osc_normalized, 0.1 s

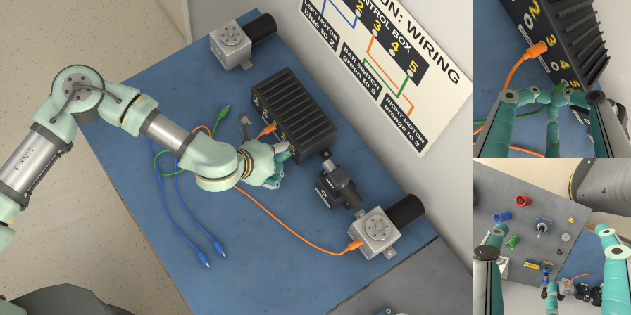R 449 -286 283, 0 0 -100, 0 100 0, 142, tips 0 -82 147, 71 41 147, -71 41 147. L 675 242 40, 64 11 -76, 75 12 65, 1, tips 0 7 130, 9 -4 133, -8 -3 133. Base. Camera 403 -162 1256, 14 34 -93, 92 -39 0

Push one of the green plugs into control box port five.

[0.000, 0.000, 0.000, 0.000, 0.000, 0.000, -1.00, 0.000, 0.000, 0.000, 0.000, 0.000, 0.000, 0.000, 0.000, 0.000, 0.018, 0.002, 0.003, 0.000, 0.000, 0.000, 1.00, 0.000, -0.001, -0.007, -0.008, 0.005, -0.006, 0.015, 0.006, -0.015, 0.000, 0.000, 0.000]
